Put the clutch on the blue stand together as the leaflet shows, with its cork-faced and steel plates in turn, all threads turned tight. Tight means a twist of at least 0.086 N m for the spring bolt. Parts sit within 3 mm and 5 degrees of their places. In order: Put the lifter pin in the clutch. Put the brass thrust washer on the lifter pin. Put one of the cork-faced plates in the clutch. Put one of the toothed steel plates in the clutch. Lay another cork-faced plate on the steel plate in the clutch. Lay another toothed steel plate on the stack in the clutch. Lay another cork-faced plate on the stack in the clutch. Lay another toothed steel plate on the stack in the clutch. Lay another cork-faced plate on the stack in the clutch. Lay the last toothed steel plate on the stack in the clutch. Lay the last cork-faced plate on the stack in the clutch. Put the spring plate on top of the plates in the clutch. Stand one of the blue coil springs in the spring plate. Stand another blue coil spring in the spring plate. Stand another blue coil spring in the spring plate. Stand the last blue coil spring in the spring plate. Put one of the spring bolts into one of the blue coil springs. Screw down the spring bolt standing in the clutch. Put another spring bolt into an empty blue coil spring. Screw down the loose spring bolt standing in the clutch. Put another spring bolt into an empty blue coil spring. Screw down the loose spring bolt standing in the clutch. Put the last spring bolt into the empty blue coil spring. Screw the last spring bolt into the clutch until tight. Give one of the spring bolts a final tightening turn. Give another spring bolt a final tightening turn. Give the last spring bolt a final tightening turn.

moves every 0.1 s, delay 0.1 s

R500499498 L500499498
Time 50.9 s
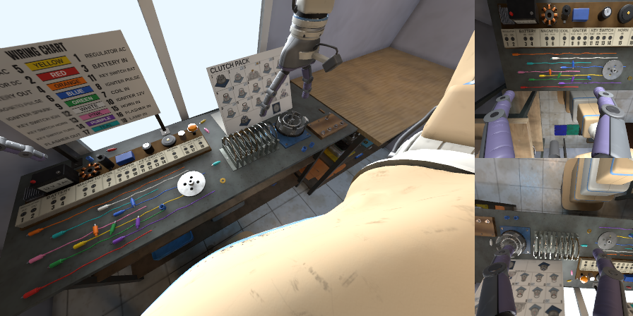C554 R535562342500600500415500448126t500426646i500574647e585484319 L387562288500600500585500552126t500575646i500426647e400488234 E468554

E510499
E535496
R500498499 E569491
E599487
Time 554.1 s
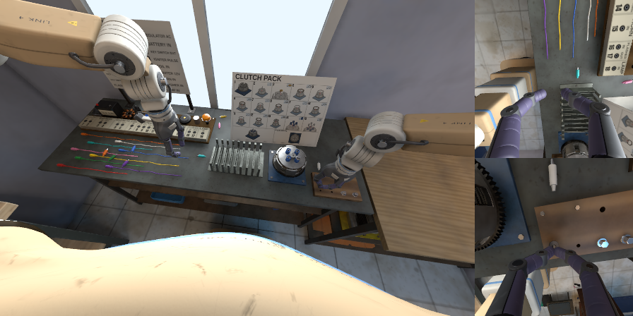C557 R586642311500600500594500467000t500494645i500507646e617537283 L454606330500600500514500599023t500520646i500480647e409515310 E508557

R502499504t500507497i500491496
R502500504t500512494i500484492
R501501504t500509496i500488495
R502501504t500505498i500494498
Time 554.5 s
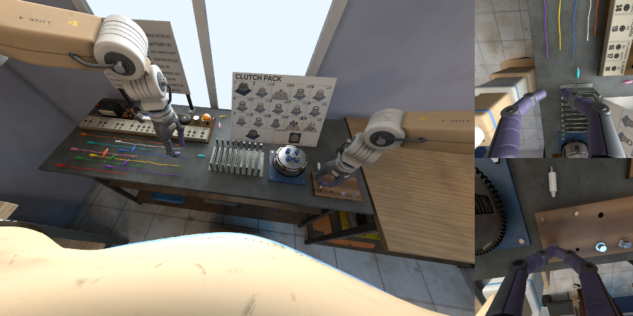C557 R587642314500600500594500467000t500495645i500506645e616537283 L454606330500600500514500599023t500520646i500480647e409515310 E508557

R502502504i500493498
R502503503
R501503503t500506498
R501501503t500507497i500490496
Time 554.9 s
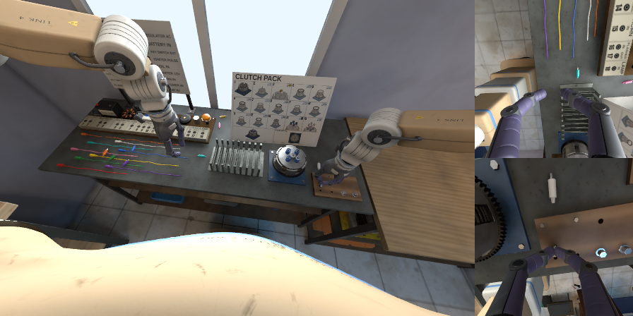C557 R588643316500600500594500467000t500494646i500506646e615538284 L454606330500600500514500599023t500520646i500480647e409515310 E508557

R502502503t500508497i500489496
R502502503t500505498i500493497
R501502502
R500502500
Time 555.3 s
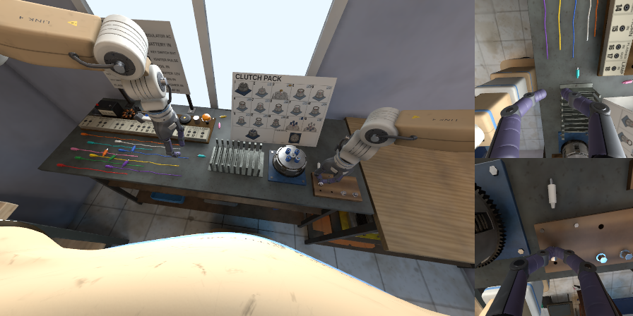C557 R589644317500600500594500467000t500495646i500505646e614539284 L454606330500600500514500599023t500520646i500480647e409515310 E508557

hold
Rt500506498
Rt500507497i500490496
Rt500508496i500488495
R500495499t500509496i500487494
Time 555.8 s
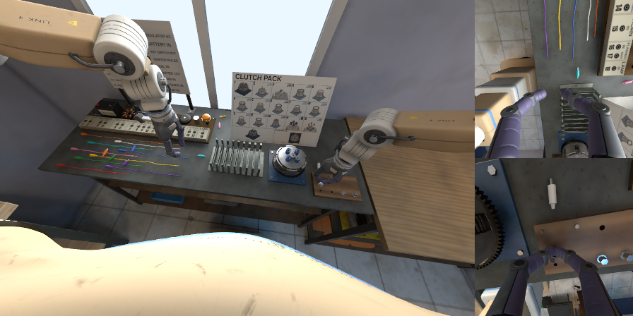C557 R589645317500600500594500467000t500495646i500507647e614539284 L454606330500600500514500599023t500520646i500480647e409515310 E508557

R500490499i500486494
R500487498501500500500t500506497i500489495
R499488497502500499500t500497499i500499498
R499491496506500498500t500487500i500510500
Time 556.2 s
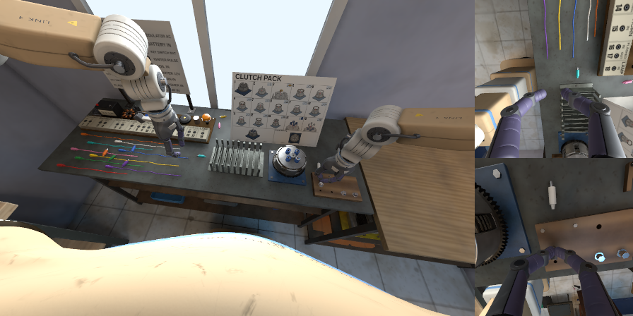C557 R589641317500600501594500467000t500495646i500507647e616536283 L454606330500600500514500599023t500520646i500480647e409515310 E508557

R499494495512500496500t500485500i500514500
R498496494516500494500i500512501
R498497493517501494500
R497497493517500494500
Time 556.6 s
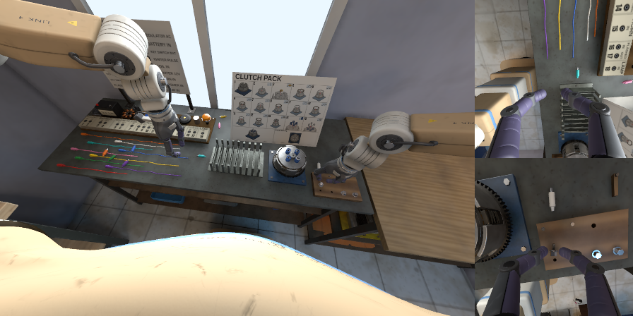C557 R588639316507598519594500467022t500480646i500519646e620536280 L454606330500600500514500599023t500520646i500480647e409515310 E508557

R497497493517500494500e503513496
R497498493517500494500e500519496
R498498493517500493500e496519501
R498498493517500494500e491516504
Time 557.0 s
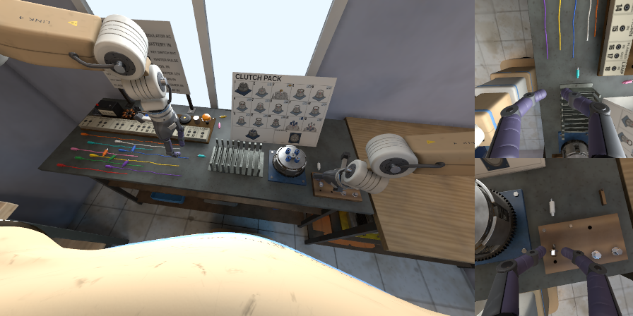C557 R588639314515589543594500466024t500479646i500520647e620543279 L454606330500600500514500599023t500520646i500480647e409515310 E508557

R498498494515500495500e489516505
R498498496510500496500e491514504
R498498498505500498500e494508503
hold
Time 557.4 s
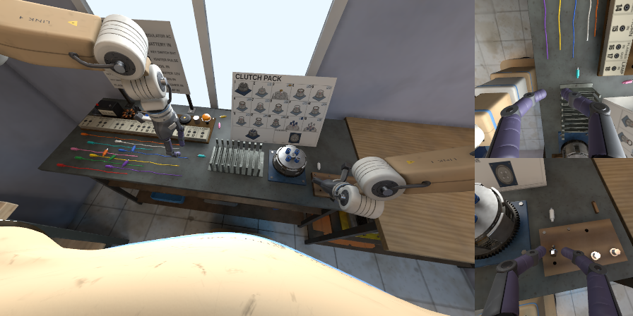C557 R587638313520579558594500467024t500479646i500520647e617548281 L454606330500600500514500599023t500520646i500480647e409515310 E508557

hold
R500500498
R499506496499497500500
R500509496500495500500e513497489
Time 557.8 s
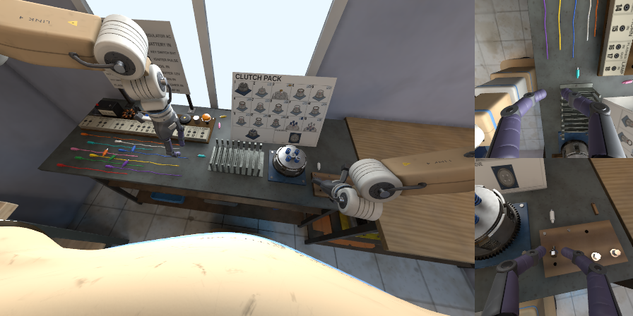C557 R587639312520579558594500467024t500479646i500520647e618548280 L454606330500600500514500599023t500520646i500480647e409515310 E508557

R500509498500496500500e511501489
R500508498e506503493
R499508498e501503498
R499508499t500505500i500495500e499503500
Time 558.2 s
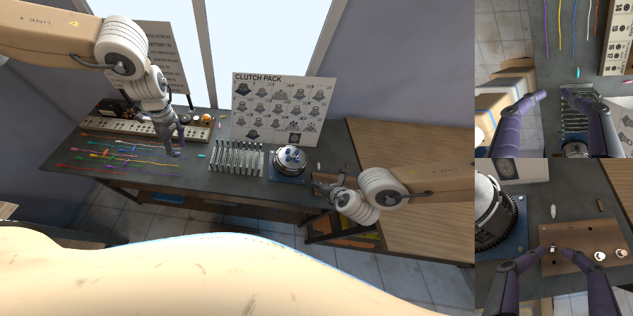C557 R587644312518579558596500471024t500479646i500520647e621550277 L454606330500600500514500599023t500520646i500480647e409515310 E508557

Re500501500
R499500499t500505500i500495500
Rt500505500i500495500
Rt500505500i500495500
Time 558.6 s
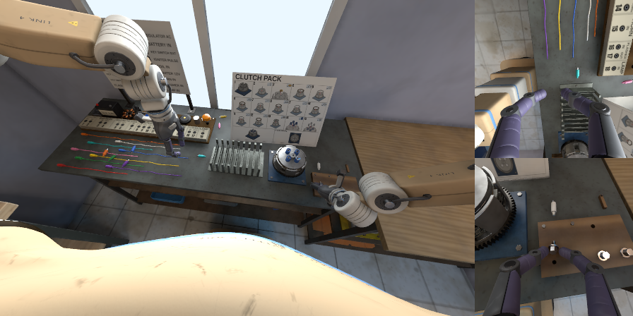C557 R587646312518579559596500471015t500484646i500515647e621550277 L454606330500600500514500599023t500520646i500480647e409515310 E508557

Rt500505500i500495500
Rt500502499i500496498
Rt500506497i500489495
Rt500511494i500482491
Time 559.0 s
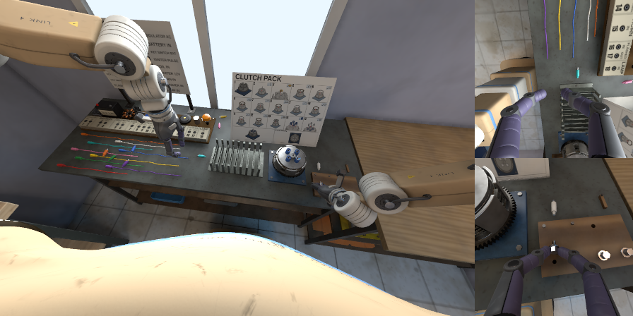C557 R587646312518579559596500471009t500487646i500513647e621550277 L454606330500600500514500599023t500520646i500480647e409515310 E508557

Rt500513494i500482491
Ri500482492
R499495499
R499491499e506502493
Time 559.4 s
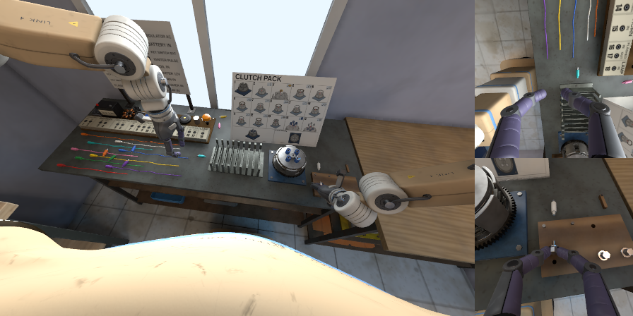C557 R587645312518579559596500471007t500488645i500511646e621550277 L454606330500600500514500599023t500520646i500480647e409515310 E508557

R500489499e507503491
R500487499
R498480500500501500500
R496473502499503501500
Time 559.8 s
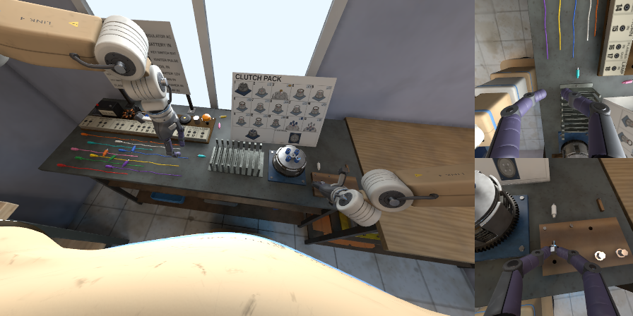C557 R587641312517579558596500471007t500488645i500511646e624551274 L454606330500600500514500599023t500520646i500480647e409515310 E508557

R492475508495512506500e480496520
R489481513490523510500e469481533
R487484516487531513500e468464534
R483482519484537516500e469452529
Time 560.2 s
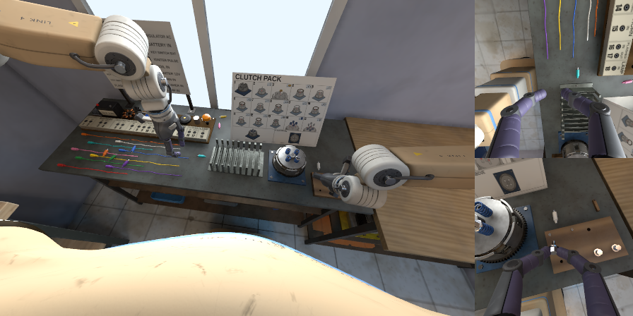C557 R583632315519586546587507451007t500488645i500511646e615544284 L454607330500600500514500599023t500520646i500480647e409515310 E508557

R478479522481543520500e472454522
R476477523480544522500e477468514 Le501501501
R476477524482545523500e484483509
R476478524490545524500
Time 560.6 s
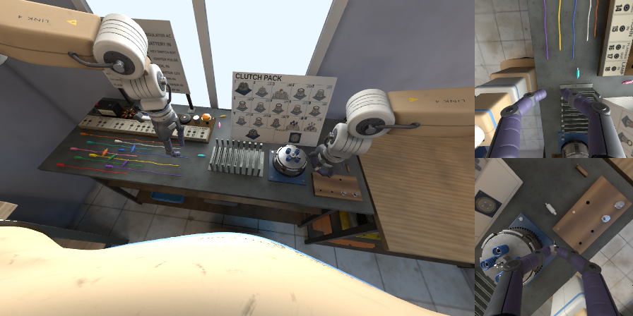C557 R575625324510599512539507408007t500488645i500511646e606530290 L454607330500600500514500599023t500520646i500480647e409515310 E508557

R476479523498546524500
R478479521504547523500
R478480520507547522500
R479483518508545520500
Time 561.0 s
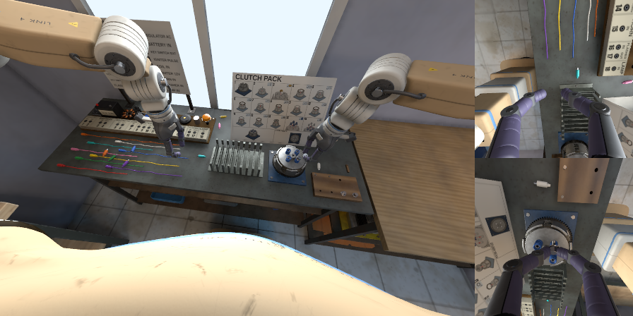C557 R564616334482598513469507405007t500488645i500511646e612533286 L454607330500600500514500599023t500520646i500480647e409516310 E508557

R481488516508542519500
R484496513506533515500
R488506509504520509500
R493516504502510505500
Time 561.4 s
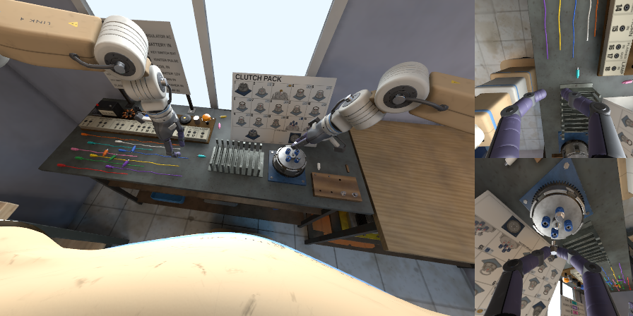C557 R556613341473590533426502433007t500488645i500511646e616538283 L454607330500600500514500599023t500520646i500480647e408516310 E508557

R498518500
R500511499
hold
R500499498
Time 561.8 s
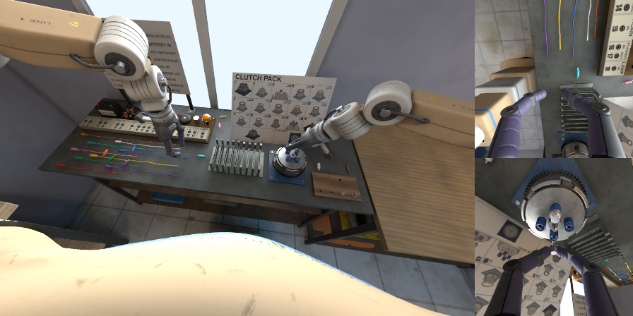C557 R555619342472589537420500440007t500488645i500511646e615544283 L454607330500600500514500599023t500520646i500480647e409516310 E508557

R500499498
hold
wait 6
R500499499
R500501498
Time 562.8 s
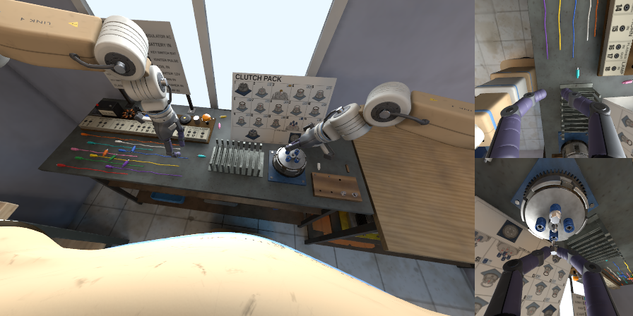C557 R555619342472589537420500440007t500488645i500511646e616544283 L454607330500600500514500599023t500520646i500480647e409516310 E508557

R500504498
R500506498
R500506499
R500505499
